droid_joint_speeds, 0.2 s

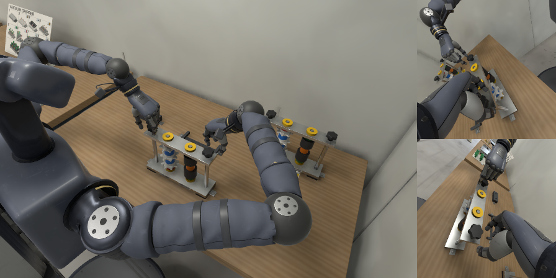R joints 109 53 -103 103 125 -60 -42, 487 -153 217, 0 0 -100, 10 99 0, 27, tips 16 18 125, 15 76 125, 6 44 74, -10 40 66, -22 39 60. L joints 110 52 -100 125 110 -52 -12, 397 82 216, 1 0 -100, -16 99 0, 26, tips 14 -18 124, 15 -76 125, 6 -43 74, -10 -40 66, -21 -39 59. Torso joints 645. Camera -30 -520 849, 58 44 -69, 64 -77 4

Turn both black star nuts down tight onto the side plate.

[0.07, -0.06, 0.00, 0.43, -0.19, 0.24, 0.49, 0.73, 0.000, 0.000, 0.000, 0.001, 0.013, 0.002, 0.000, 0.000, 0.000, 0.000, 0.000, 0.000, 0.000, 0.000, 0.000, -0.11, -0.39, 0.04, -0.49, 0.05, 0.00, -0.13, 0.74, 0.000, 0.000, 0.000, -0.001, -0.011, 0.001, 0.000, 0.000, 0.000, 0.000, 0.000, 0.000, 0.000, 0.000, 0.000, 0.000]
